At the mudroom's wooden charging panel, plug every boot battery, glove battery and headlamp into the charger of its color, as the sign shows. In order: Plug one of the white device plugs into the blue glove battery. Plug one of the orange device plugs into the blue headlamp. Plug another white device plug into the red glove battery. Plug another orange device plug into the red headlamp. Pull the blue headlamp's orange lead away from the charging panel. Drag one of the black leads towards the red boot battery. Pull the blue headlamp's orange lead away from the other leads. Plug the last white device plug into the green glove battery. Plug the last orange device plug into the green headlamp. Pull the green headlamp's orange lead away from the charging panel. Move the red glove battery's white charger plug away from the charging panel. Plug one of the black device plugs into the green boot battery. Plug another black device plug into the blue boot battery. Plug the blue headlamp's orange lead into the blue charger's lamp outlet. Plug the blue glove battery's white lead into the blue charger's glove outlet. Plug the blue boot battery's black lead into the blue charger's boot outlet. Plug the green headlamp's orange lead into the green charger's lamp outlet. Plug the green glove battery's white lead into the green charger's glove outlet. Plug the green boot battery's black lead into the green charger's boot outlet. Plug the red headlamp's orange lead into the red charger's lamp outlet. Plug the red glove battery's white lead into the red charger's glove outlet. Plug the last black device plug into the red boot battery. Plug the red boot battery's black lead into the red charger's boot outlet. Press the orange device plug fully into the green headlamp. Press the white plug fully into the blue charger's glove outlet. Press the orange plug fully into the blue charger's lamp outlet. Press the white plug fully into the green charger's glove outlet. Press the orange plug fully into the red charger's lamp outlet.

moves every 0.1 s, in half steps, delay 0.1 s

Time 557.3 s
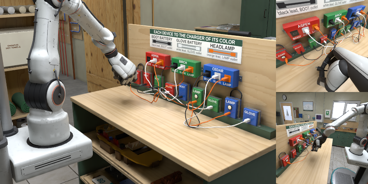C517 R479610662479581554588539475000t524553654i526580657m509564590r486561579l469559572e423496549

R496482507510518528500
R496482507510518528500
R496482507511516527500
R498488503508510517500
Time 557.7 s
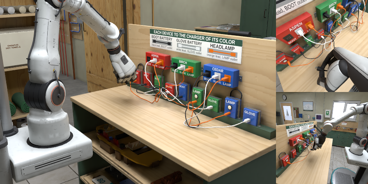C517 R477606665472572564574558467000t524553654i526580657m509564590r486561579l469559572e424497548

hold
hold
hold
R506490509504508512500
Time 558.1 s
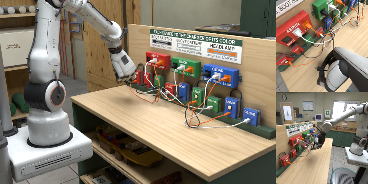C517 R477605665471570565572561467000t524553654i526580657m509564590r486561579l469559572e425497548

R514480519510518524500
R518476524513520528500
R518476524513518531500
R518476524515518532500
